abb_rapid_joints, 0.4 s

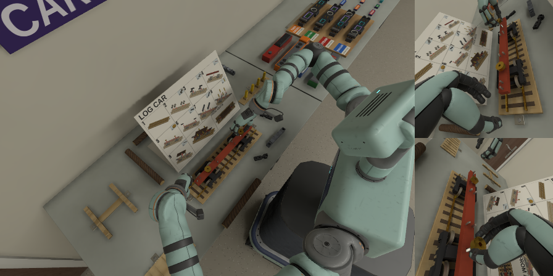R joints 83 65 -57 129 93 -76 59, 452 -75 953, 2 2 -100, 67 74 3, 17, tips 14 26 104, 20 56 106, 5 56 105. L joints 78 84 -53 106 135 -74 -8, 511 235 981, 0 0 -100, -39 92 0, 34, tips 13 -16 105, 20 -62 106, 5 -62 105. Torso joints 174. Base. Camera 321 376 1711, 27 -42 -87, -88 -48 -4
T_ROB_R: MoveAbsJ [83.0,65.3,-56.7,129.1,93.0,-75.5,59.2], vmax, fine, tool0;
T_ROB_R: g_MoveTo 17.4;
T_ROB_R: Set_thumb [13.8,25.8,103.9];
T_ROB_R: Set_index [20.1,55.6,105.5];
T_ROB_R: Set_middle [4.8,55.9,104.8];
T_ROB_L: MoveAbsJ [77.7,83.7,-52.6,105.7,134.8,-73.8,-7.9], vmax, fine, tool0;
T_ROB_L: g_MoveTo 33.5;
T_ROB_L: Set_thumb [12.8,-16.0,104.9];
T_ROB_L: Set_index [20.3,-62.2,105.5];
T_ROB_L: Set_middle [5.2,-62.2,105.4];
Set_torso [174.2];
Set_base [0.0,0.0,0.0];

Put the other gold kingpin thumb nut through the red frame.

T_ROB_R: MoveAbsJ [80.4,65.3,-56.8,129.8,89.5,-73.9,59.0], vmax, fine, tool0;
T_ROB_R: g_MoveTo 2.4;
T_ROB_R: Set_thumb [15.0,37.0,100.8];
T_ROB_R: Set_index [18.9,49.2,104.1];
T_ROB_R: Set_middle [4.9,51.9,103.2];
T_ROB_L: g_MoveTo 33.6;
T_ROB_L: Set_thumb [12.9,-16.0,104.9];
Set_base [-0.1,0.2,0.0];
